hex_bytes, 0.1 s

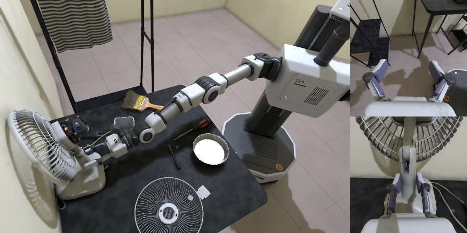R -235 688 355, -84 6 -54, -54 0 84, 35. L 843 736 278, -81 51 -28, -31 2 95, 96. Camera 1533, 8 77 64, 100 -10 0

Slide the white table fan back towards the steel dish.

7FC7EF7D2800800800B7B800800800800800800000
